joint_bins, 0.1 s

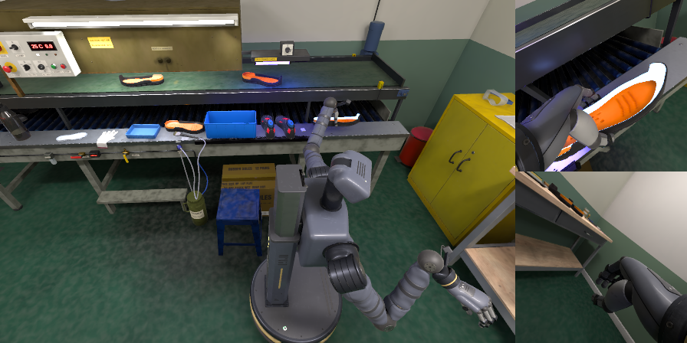R joints 32 9 -12 135 -40 -113 22, 493 -318 852, 35 -36 -87, 60 -62 50, 20, tips 15 29 125, 21 64 125, 4 64 125, -13 64 122, -28 67 110. L joints 9 70 58 66 30 -91 28, 308 844 866, 31 -6 -95, -18 -98 0, 62, tips 15 -8 124, 21 -86 125, 4 -84 126, -12 -83 122, -28 -106 101. Torso joints 449. Base. Camera -224 -596 1754, 1 73 -68, 100 -1 0

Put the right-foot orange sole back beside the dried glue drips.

128 128 128 128 128 128 128 51 128 128 128 128 128 128 128 128 128 128 128 128 128 128 128 128 135 119 107 137 144 124 126 128 128 128 128 128 128 128 128 128 128 128 128 128 128 128 128 128 128 128
